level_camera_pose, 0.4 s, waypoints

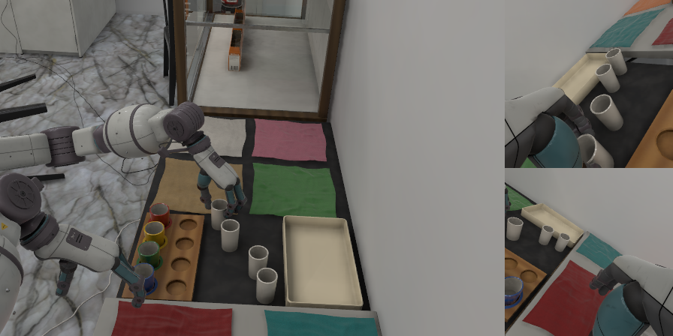R -250 739 612, 0 100 0, 100 0 -3, 119, tips 21 -14 152, 30 130 154, 6 130 155. L -47 858 1007, 0 100 0, -90 1 44, 38, tips 21 -28 153, 30 -86 154, 6 -87 155. Base. Camera 927, 3 58 81, 100 -5 0
R438685403500600500600500497119t500500500i500500500m500500500 L488715502500600500410501544038t500500500i500500500m500500500 B500500500

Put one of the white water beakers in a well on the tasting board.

R437685403 L488712502500600499411500545023t500490498i500506499m500505499
